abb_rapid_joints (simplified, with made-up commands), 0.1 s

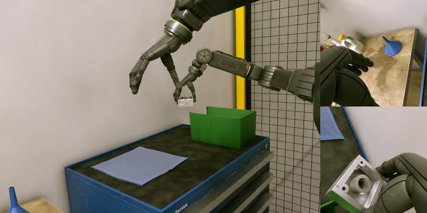R joints 110 98 -88 91 85 -81 4, 406 -589 175, -10 2 -100, 97 -20 -10, 59, tips 12 7 106, 18 79 107, 3 79 106, -11 79 102, -23 80 90. L joints 139 3 -117 77 109 -68 67, 547 -57 301, 0 0 -100, -100 0 0, 81, tips 13 10 103, 18 -89 104, 3 -90 105, -11 -90 102, -24 -88 86. Torso joints 757. Camera 565 555 371, -4 -98 -19, -100 5 -6
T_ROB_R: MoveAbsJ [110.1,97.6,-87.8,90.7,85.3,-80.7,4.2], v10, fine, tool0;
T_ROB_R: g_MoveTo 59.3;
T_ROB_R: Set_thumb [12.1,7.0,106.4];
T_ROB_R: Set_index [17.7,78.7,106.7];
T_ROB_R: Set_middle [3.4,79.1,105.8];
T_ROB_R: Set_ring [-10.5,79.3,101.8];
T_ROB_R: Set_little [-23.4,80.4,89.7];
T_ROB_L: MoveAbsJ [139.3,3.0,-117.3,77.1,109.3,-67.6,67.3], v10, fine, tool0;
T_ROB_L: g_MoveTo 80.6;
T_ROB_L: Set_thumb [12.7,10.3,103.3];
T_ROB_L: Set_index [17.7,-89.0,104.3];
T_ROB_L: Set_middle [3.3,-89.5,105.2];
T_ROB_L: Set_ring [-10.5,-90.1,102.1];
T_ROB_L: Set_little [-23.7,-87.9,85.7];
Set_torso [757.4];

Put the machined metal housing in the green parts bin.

T_ROB_R: MoveAbsJ [98.1,106.4,-76.0,105.0,82.4,-82.2,20.6], v600, fine, tool0;
T_ROB_R: g_MoveTo 44.0;
T_ROB_R: Set_thumb [13.0,38.3,102.5];
T_ROB_R: Set_index [17.3,59.5,107.8];
T_ROB_R: Set_middle [3.4,70.8,105.7];
T_ROB_R: Set_ring [-10.5,75.9,102.0];
T_ROB_R: Set_little [-23.4,80.3,89.7];
T_ROB_L: MoveAbsJ [139.3,3.2,-117.2,77.3,109.1,-67.7,67.5], v10, fine, tool0;
